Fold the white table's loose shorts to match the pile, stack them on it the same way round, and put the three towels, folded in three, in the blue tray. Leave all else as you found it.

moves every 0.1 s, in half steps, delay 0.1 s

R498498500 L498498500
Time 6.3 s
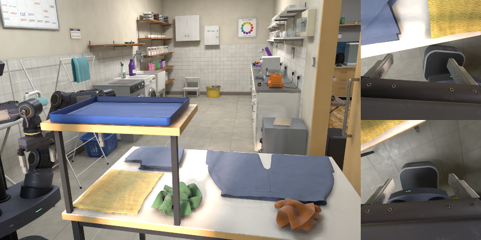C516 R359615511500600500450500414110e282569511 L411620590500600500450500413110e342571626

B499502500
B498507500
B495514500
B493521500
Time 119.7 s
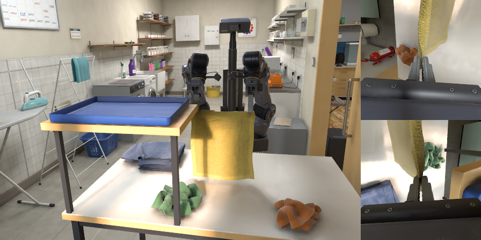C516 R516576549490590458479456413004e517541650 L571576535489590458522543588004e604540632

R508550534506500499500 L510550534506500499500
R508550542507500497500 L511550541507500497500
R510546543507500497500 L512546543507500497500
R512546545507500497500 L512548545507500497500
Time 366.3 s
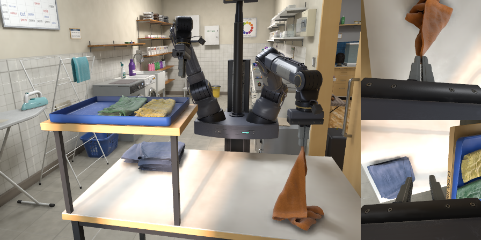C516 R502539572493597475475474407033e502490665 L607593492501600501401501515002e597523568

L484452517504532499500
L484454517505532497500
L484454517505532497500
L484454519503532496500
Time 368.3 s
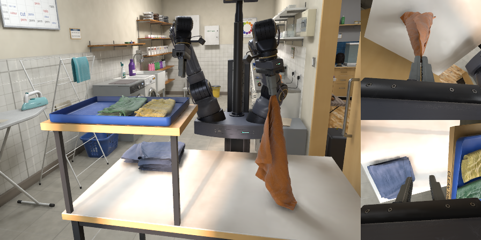C516 R502539572493597475475474407033e502490665 L585551512521598504475502597002e592509584

L472476531500530492500
L472476531501530492500
L474478532501530492500
L474478530501530492500e480496529
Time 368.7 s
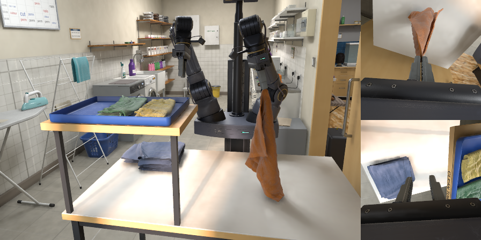C516 R502539572493597475475474407033e502490665 L578546518527596499497502600002e589506591

L474478528501528492500e481500527
L475480526501526492500e490498522
L479482523499524494500e494494521
L486486518499518496500e495494517
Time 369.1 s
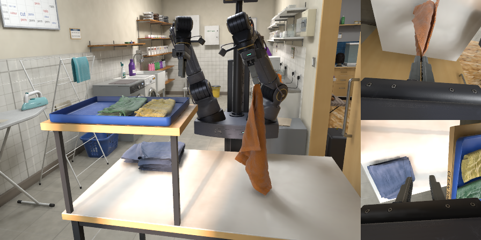C516 R502539572493597475475474407033e502490665 L572542524532595494518501598002e586505596

L492490513500512498500
L494492509500510498500
L499496506
L501498504
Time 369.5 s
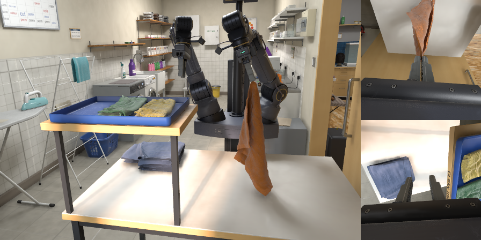C516 R502539572493597475475474407033e502490665 L570540526533594490527500596002e585504599

hold
hold
hold
hold
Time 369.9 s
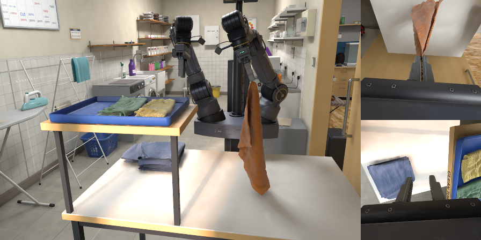C516 R502539572493597475475474407033e502490665 L570540526533594490527500596002e585503600

hold
hold
hold
hold
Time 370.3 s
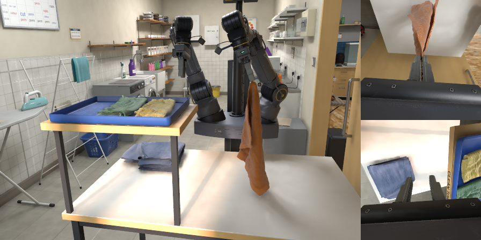C516 R502539572493597475475474407033e502490665 L570540526533594490527500596002e585503600

hold
hold
hold
hold
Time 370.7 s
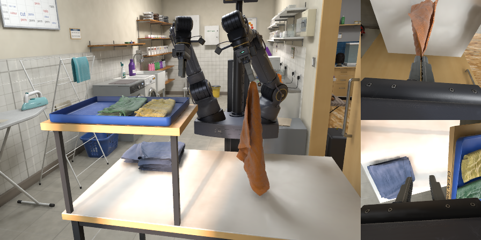C516 R502539572493597475475474407033e502490665 L570540526533594490527500596002e585503600

hold
hold
hold
hold
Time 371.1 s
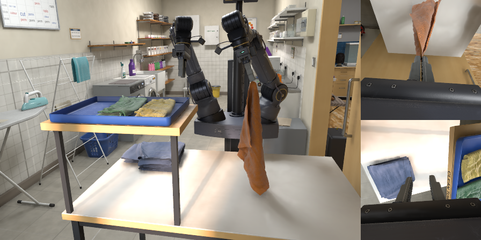C516 R502539572493597475475474407033e502490665 L570540526533594490527500596002e585503600

hold
hold
hold
hold
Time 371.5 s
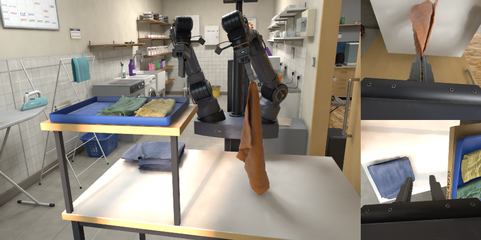C516 R502539572493597475475474407033e502490665 L570540526533594490527500596002e585503600

hold
hold
hold
hold
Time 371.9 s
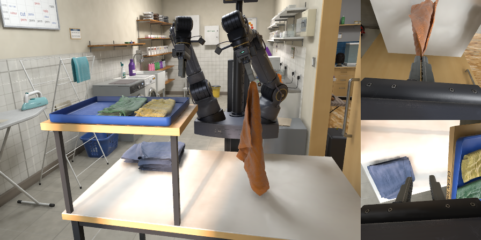C516 R502539572493597475475474407033e502490665 L570540526533594490527500596002e585503600

hold
hold
hold
hold
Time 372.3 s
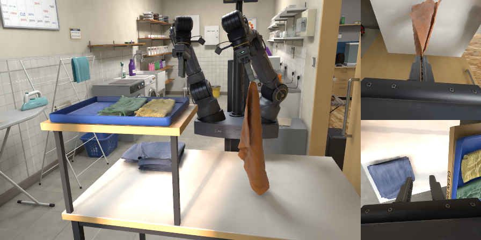C516 R502539572493597475475474407033e502490665 L570540526533594490527500596002e585503600

hold
hold
hold
hold
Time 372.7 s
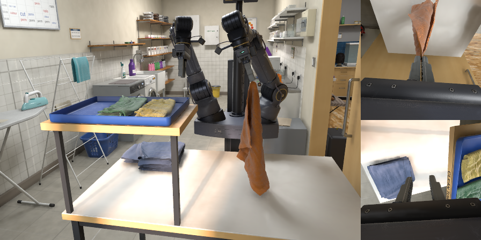C516 R502539572493597475475474407033e502490665 L570540526533594490527500596002e585503600

hold
hold
hold
hold
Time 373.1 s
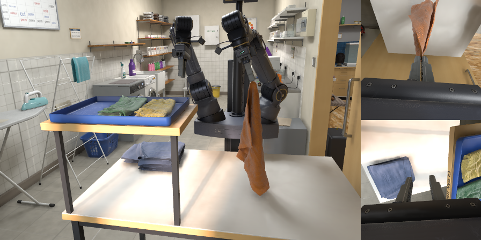C516 R502539572493597475475474407033e502490665 L570540526533594490527500596002e585503600

hold
hold
hold
hold
hold
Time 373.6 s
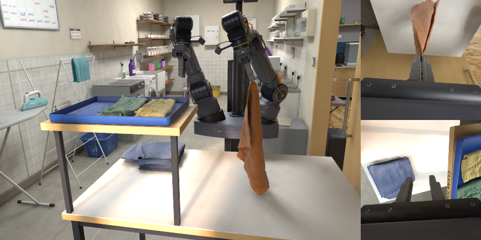C516 R502539572493597475475474407033e502490665 L570540526533594490527500596002e585503600

hold
hold
hold
hold
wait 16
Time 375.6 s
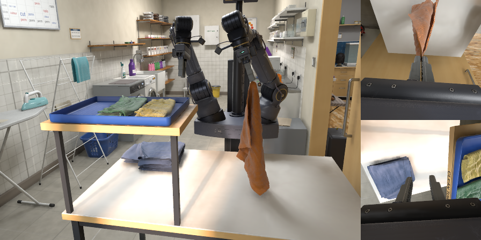C516 R502539572493597475475474407033e502490665 L570540526533594490527500596002e585503600

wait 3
B498500500
B489502502
B474505505
B459508507
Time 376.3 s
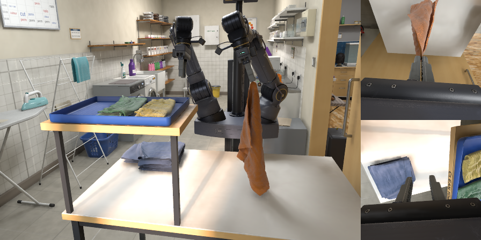C516 R503539573493597475475475407033e502490666 L571540528533594491526500596002e586503601

B450510508
B447510509
B453509508
B463507507
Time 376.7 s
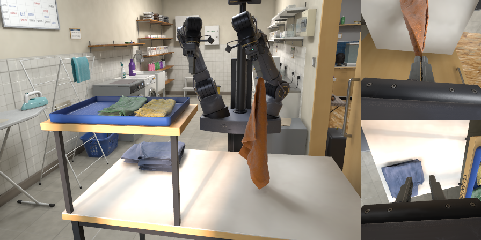C516 R516538593494596474477474406033e511490683 L585539549533594491524501597002e596503620

B478504504
hold
hold
hold
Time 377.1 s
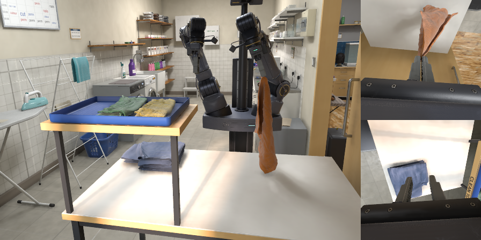C516 R519539598494597475478474406033e516490690 L589540555533594491523501597002e601503629

hold
hold
hold
hold
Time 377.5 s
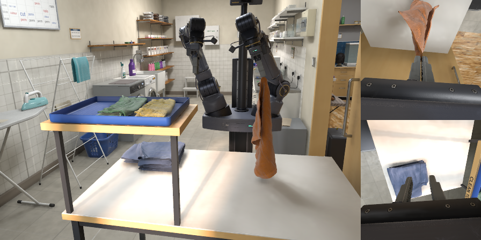C516 R519539598494597475478474406033e515490690 L589540555533594492523501597002e601503629

hold
hold
hold
hold
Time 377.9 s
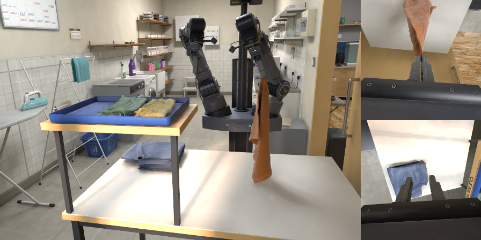C516 R519539598494597475478474406033e515490690 L589540555533594492523500597002e601503629

hold
hold
hold
hold
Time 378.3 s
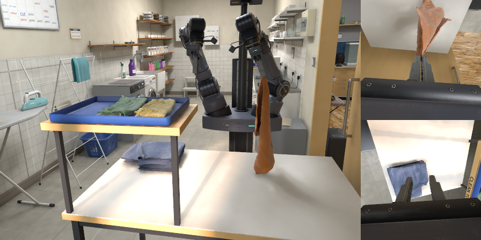C516 R519539598494597475478474406033e515490690 L589540555533594492523500597002e601503629

hold
hold
hold
hold
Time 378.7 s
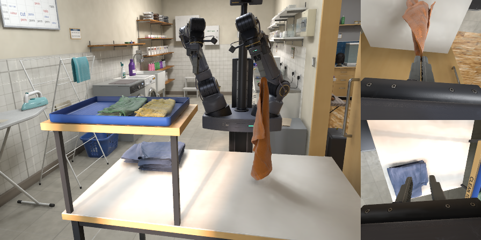C516 R519539598494597475478474406033e515490690 L589540555533594492523500597002e601503629

hold
hold
hold
hold
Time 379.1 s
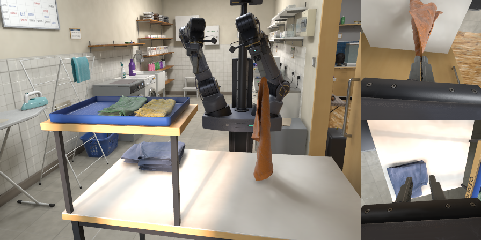C516 R519539598494597475478474406033e515490690 L589540555533594492523500597002e601503629

hold
hold
hold
hold
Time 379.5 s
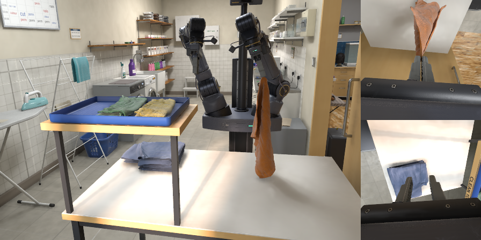C516 R519539598494597475478474406033e515490690 L589540555533594492523500597002e601503629

hold
hold
hold
hold
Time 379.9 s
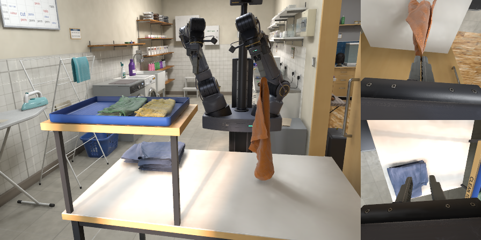C516 R519539598494597475478474406033e515490690 L589540555533594492523500597002e601503629

hold
hold
hold
hold
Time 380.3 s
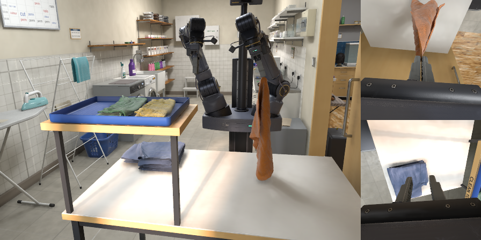C516 R519539598494597475478474406033e515490690 L589540555533594492523500597002e601503629

hold
hold
hold
hold
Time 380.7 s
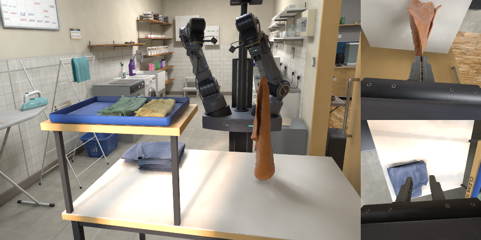C516 R519539598494597475478474406033e515490690 L589540555533594492523500597002e601503629

hold
hold
hold
hold
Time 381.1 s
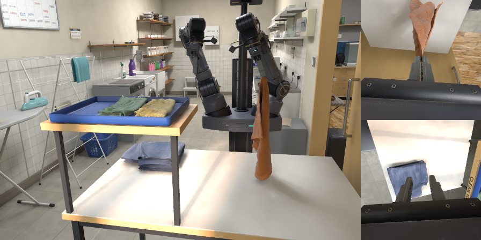C516 R519539598494597475478474406033e515490690 L589540555533594492523500597002e601503629

hold
hold
hold
hold
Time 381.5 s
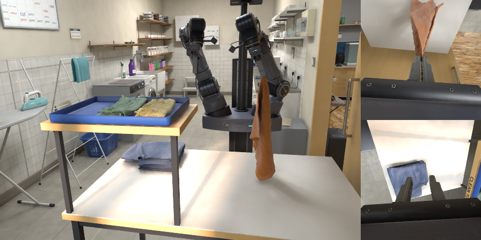C516 R519539598494597475478474406033e515490690 L589540555533594492523500597002e601503629

hold
hold
hold
hold
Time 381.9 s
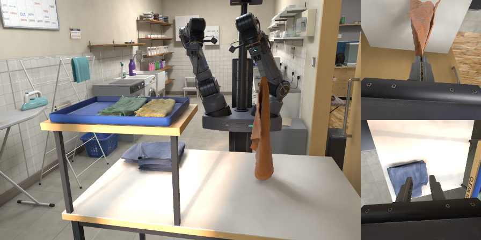C516 R519539598494597475478474406033e515490690 L589540555533594492523500597002e601503629

hold
hold
hold
hold
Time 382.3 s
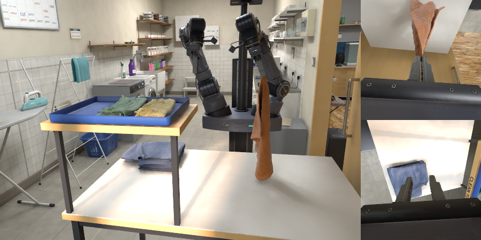C516 R519539598494597475478474406033e515490690 L589540555533594492523500597002e601503629

hold
hold
hold
hold
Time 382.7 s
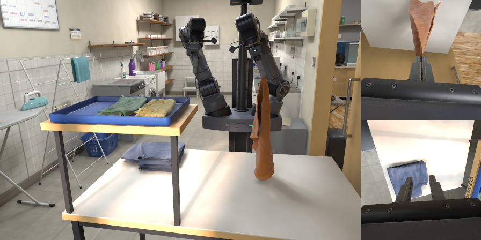C516 R519539598494597475478474406033e515490690 L589540555533594492523500597002e601503629

hold
hold
hold
hold
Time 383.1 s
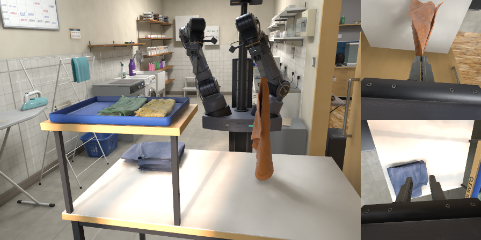C516 R519539598494597475478474406033e515490690 L589540555533594492523500597002e601503629

hold
hold
hold
hold
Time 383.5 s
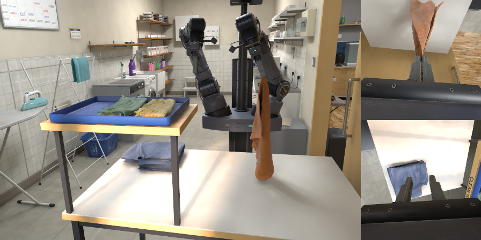C516 R519539598494597475478474406033e515490690 L589540555533594492523500597002e601503629

hold
hold
hold
hold
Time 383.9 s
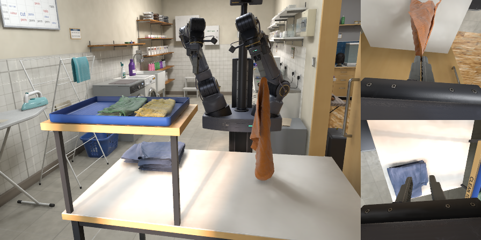C516 R519539598494597475478474406033e515490690 L589540555533594492523500597002e601503629

hold
hold
hold
hold
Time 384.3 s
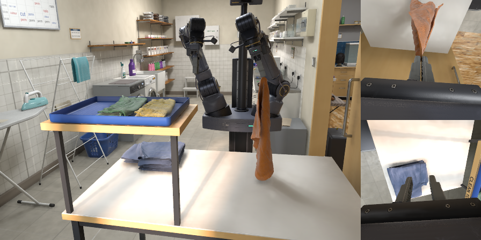C516 R519539598494597475478474406033e515490690 L589540555533594492523500597002e601503629

hold
R504500501500500498500 L504496503500504500500
R507502497501498496500 L501494504500508502500
R509506494501496492500 L501492506502512502500
R512508492502496488500 L501488506502518502500
R514510488505496485500 L501486506501524504500
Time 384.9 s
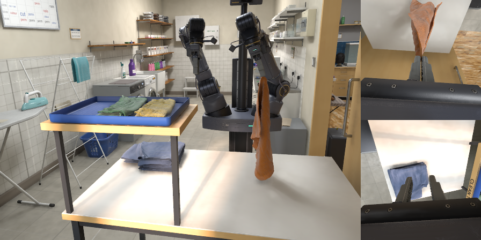C516 R520540597497597475479475405033e515490689 L588539555532594491528500596002e602502630

R517512487505494485500 L500484508501526504500
R517512485505494485500 L502486511503526505500
R515514485503494482500 L502486513503528505500
R515514487503496482500 L502488511503528505500
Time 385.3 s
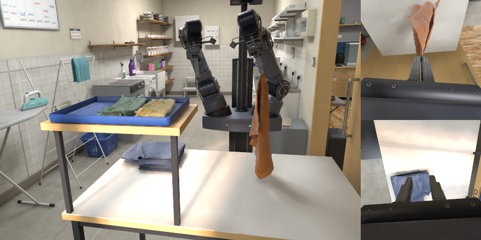C516 R523542594509597479480481404033e514490684 L588536556527595487545500589002e605499633

R517512487505494483503 L502490511503526505500
R517512487505494483500 L500494508504526503500
R515514485505494483500 L501496506506526503500
R517512487503494482500 L501498506506526501500
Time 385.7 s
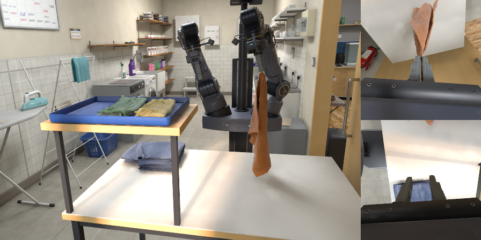C516 R526545591522596484482488402036e512491679 L588534558521596484562499579002e610496636

R519510487505494485500 L501498504506526501500
R517510487505496485500 L501496506506528503500
R517510487505494483500 L501496504506528503500
R519512487503494482500 L503496507504526503500e507496503
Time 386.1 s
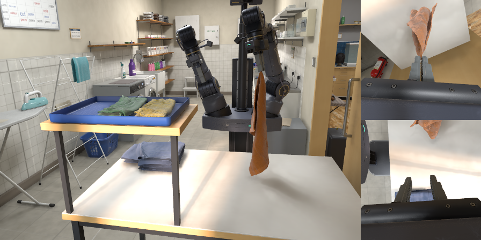C516 R529548587535593488485493401036e511493672 L587534559517597485576497565002e613494636

R519512487503494482500 L503498507504526503500
R519510487503494482500 L501498506506526501500
R521510486503496482500 L501496506506528501500
R522514482501496482500 L501498506506528503500
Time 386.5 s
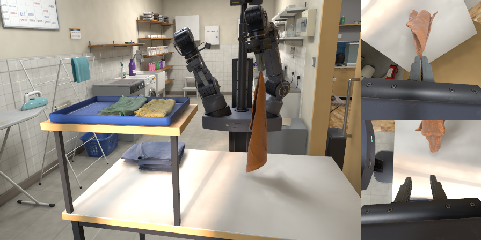C516 R532551584547588493489498401036e508495666 L587534560513598486587496549002e615494636

R524514482499496484500 L503498507506526503500
R528514481499496484500 L502496509506526503500
R528514481499496482500 L500496508504526501500
R528514483499496482500 L501498506504526501500
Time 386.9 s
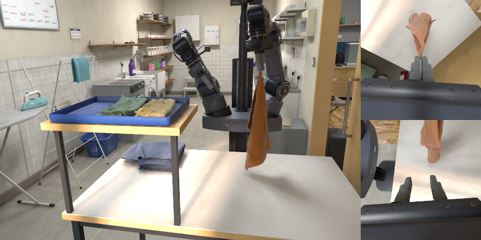C516 R537554580558581495492500400036e506498661 L587534561508599488595496530002e619493636

R528514483497496481500 L501498506506526503500
R528514481497498481500 L503498507506526503500
R530514483499496482500 L502498509506528503500
R530512483499496484500 L502498509506528501500
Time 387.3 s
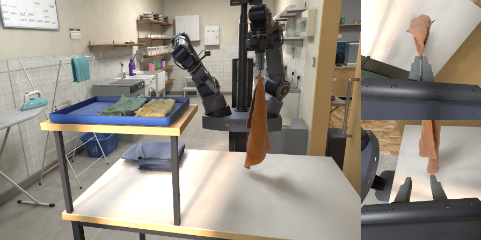C516 R543557576569572497494501400036e504502655 L587533561504599490599497511002e621492635

R528512483497496483500 L503498507506526501500
R528512483497498481500 L501498506504526503500
R529512485499496482500 L500498508504526503500
R527510487499496484500 L502498509504524503500
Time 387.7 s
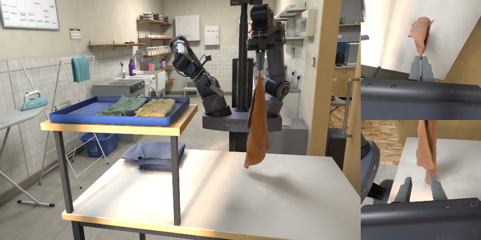C516 R548560572578563498497500400036e501506649 L587533563501600493600498491002e623492634

R521510486498498487500 L503498507504520501500
R516506489498500489500 L501498504504516501500e495502495
R511504494499498494500 L501498504502510500500
hold
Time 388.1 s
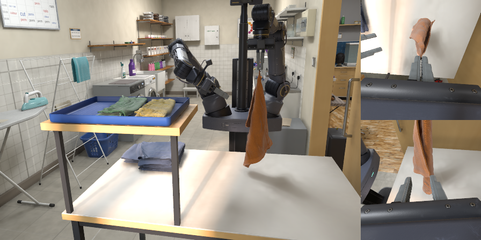C516 R553563568584554499499500400036e500510645 L587533563500600496597499476002e624492633

R504498503500500498500 L501500504500502500500
hold
L502498502
R502500502
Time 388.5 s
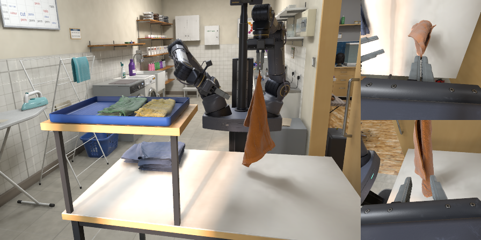C516 R554563568585553500500500400036e499511644 L587533564500600496597499474002e624492633

hold
hold
hold
hold
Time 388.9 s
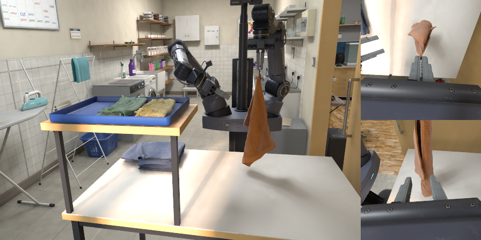C516 R554563568585553500500500400036e499511644 L587533564500600496597499474002e624492633

hold
hold
hold
hold
